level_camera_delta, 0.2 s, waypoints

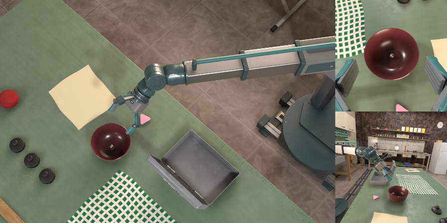R -219 1692 677, -59 67 -44, -60 0 80, 96. Camera 1877, -3 92 39, 100 3 0

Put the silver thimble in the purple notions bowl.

done
